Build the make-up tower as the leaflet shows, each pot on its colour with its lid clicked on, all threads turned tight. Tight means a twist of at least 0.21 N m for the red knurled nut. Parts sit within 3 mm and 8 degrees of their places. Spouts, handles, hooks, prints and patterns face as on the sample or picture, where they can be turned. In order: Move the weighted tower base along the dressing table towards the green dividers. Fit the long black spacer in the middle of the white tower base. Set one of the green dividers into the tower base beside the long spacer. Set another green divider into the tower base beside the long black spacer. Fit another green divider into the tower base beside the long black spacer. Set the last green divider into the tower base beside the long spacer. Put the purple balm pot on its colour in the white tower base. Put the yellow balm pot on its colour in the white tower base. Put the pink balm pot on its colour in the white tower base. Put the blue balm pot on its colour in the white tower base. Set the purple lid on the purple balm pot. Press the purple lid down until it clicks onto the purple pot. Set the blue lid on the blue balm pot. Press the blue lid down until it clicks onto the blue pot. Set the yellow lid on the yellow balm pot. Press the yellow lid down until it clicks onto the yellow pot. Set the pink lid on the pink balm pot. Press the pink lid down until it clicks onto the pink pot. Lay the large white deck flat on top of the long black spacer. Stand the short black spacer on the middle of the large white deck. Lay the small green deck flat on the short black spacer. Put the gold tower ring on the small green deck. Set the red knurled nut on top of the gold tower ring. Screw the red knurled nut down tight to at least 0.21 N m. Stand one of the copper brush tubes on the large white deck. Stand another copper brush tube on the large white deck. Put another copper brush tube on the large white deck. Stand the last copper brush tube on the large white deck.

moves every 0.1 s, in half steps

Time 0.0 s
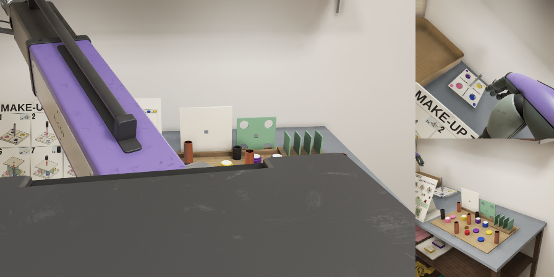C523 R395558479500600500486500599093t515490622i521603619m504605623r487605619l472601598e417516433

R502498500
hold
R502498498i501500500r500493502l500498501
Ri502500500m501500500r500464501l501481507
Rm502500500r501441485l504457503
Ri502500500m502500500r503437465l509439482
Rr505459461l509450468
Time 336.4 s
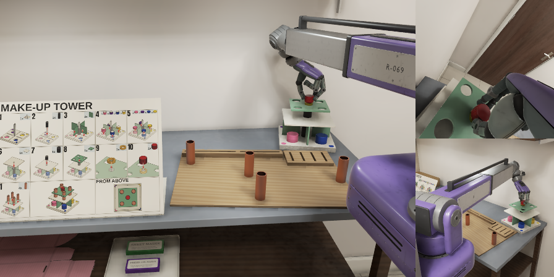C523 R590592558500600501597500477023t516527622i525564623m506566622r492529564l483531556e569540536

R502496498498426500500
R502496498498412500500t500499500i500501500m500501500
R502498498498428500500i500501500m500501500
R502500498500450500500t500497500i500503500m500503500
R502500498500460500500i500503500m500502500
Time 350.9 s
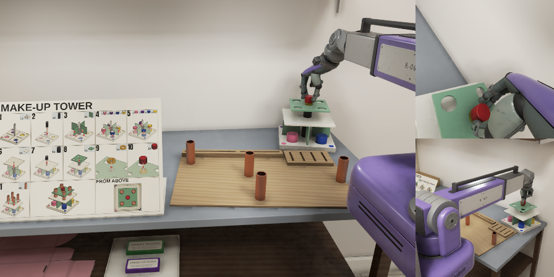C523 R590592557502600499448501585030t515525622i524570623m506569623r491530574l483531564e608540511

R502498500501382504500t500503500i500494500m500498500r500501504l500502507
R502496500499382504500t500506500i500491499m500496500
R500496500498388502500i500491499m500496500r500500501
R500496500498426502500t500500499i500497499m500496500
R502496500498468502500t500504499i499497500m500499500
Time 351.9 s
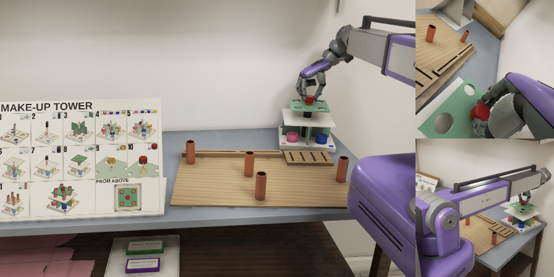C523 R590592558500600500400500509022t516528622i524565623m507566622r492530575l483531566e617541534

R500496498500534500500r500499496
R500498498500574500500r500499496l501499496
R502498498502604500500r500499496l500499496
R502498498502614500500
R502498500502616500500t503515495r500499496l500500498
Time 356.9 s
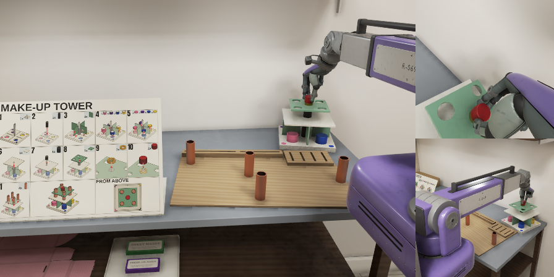C523 R590592558499600499489501599022t514528622i524565623m506566623r492528567l483530558e600541506

R502496500502616498500
R502496500500618498500t503513496i498490498r500500497
R504498499500620498500
R504498497500618498500
R504496497499618496500
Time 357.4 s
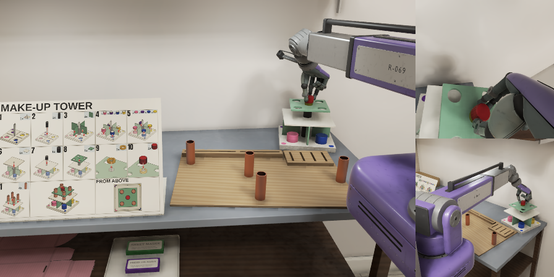C523 R590592558498600501579501562022t515528622i524564623m506565622r492528565l483531556e578541513

R504496497498620498500
R502498498498618498500
R502496498496610499500t502511497i499493499m500496499
R502496498496566499500t501504499i500498499m500499499r500500499
R502496498498510500500t500499500i500501500m500501500r500500501
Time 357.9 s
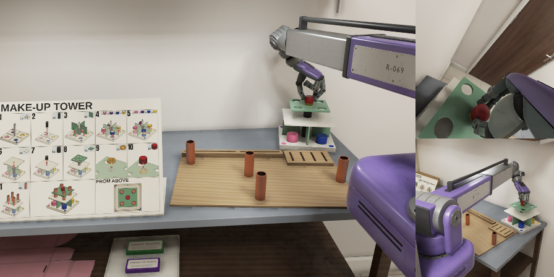C523 R590592558500600501597500477023t515527622i524564623m506566623r492528565l483531556e569541536

R504496497498450500500r499500500
R502498498498408500500i499501500m500501500r500500499
R502498498500388500500t500499500i500501500m500501500r500500499
R502498498500384500500t500498500i500504500m500503500
R502498498500380500500
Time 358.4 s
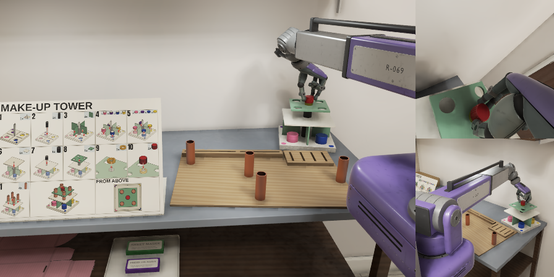C523 R590592558500600499588501547028t516525622i524567623m506568623r492528565l483531556e574541517

R502498498502382500500i500502500
R502498498502382502500i500502500r500500503l500500502
R502498498502382502500t499501500r500500505l499500509
R502498500502382502500r499502509l499500506
R502498500502382502500l499501509
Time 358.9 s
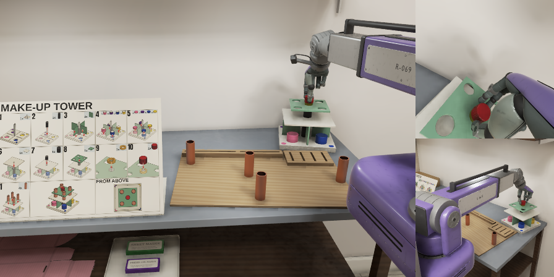C523 R590592558500600499516501599031t515524622i524570623m506570623r492528569l483531561e595541505

R504498499500382502500i499500500r500501504l500501505
R504496499500382502500r500502504l500501506
R502496500501384504500r500501503l500501502
R502496500501382504500t500502500i500494500m500499501r500501503l500501504
R502498500501382504500t500506500i500491499m500496500
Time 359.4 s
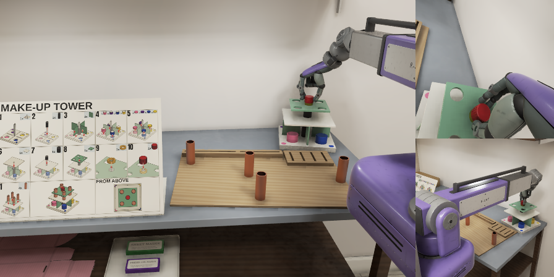C523 R590592557501600500418501558030t515525622i523570623m506570623r491531577l482532568e614541519

R500496500500388502500i500491499
R502496500498428502500t500501500i500497500m500494500
R502496500498468502500t500500499
Rt500507498i499497500m500499500r500500499
R502498498t500513496i499494499m500497498r500499496l501499497
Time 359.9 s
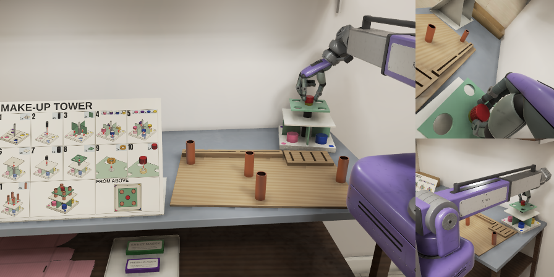C523 R590592558500600500400500509025t516526622i524565623m506565624r492531579l482533570e617541533

hold
R500498498500502500500t500512497i499493499m500496498r500499496l502499496
R500498498500508500500r500499496l502499496
R500498498500534500500r500499496
R502498500500574500500r500499496l501499496
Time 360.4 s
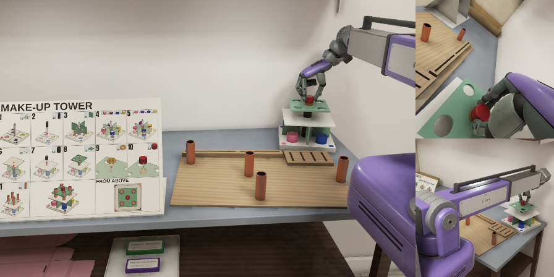C523 R590592558500600500401500513023t515527622i524564623m506565623r492530574l483531565e617541531

R502498498500604500500t501513497m500496499r500499496l501499496
R502498498500616500500r500499496
R502498500502616500500t503515496i499493498m500494498r500499496l501500497
R502498500502616500500t504516495i499492498m500493497r500499496
R502498500502618498500r500499496l500500498
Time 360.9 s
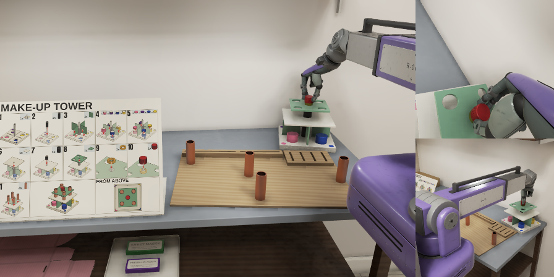C523 R590592558499600499459501591022t514528622i524565623m506566623r492528568l484530559e606541509

R502498500502616498500t503515495r500500496l500501498
R502498498502616498500i498491498
R502498498502616498500
R504498499500618498500
R504498499500618498500t503514496r500501497
